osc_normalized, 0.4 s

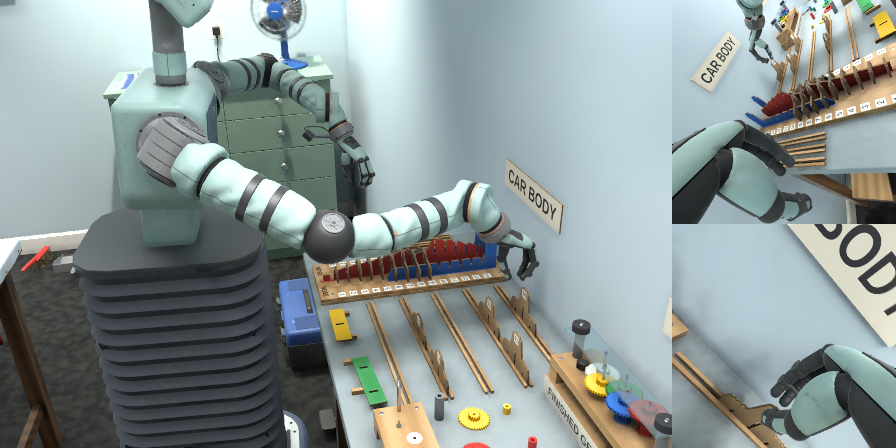R 676 -231 87, 3 1 -100, 100 8 3, 13, tips 13 26 104, 18 52 105, 4 52 105. L 408 192 137, 0 0 -100, -70 71 0, 30, tips 12 -18 105, 18 -60 106, 4 -61 105. Base. Camera 265 -1309 751, 5 90 -43, 100 -8 -5

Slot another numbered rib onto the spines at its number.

[0.090, -0.111, -0.029, 0.000, 0.000, 0.000, 0.67, 0.000, 0.000, 0.000, 0.000, 0.000, 0.000, 0.000, 0.000, 0.000, 0.000, 0.000, 0.000, 0.000, 0.000, 0.000, 0.26, 0.000, 0.000, 0.000, 0.000, 0.000, 0.000, 0.000, 0.000, 0.000, 0.000, 0.000, 0.000]
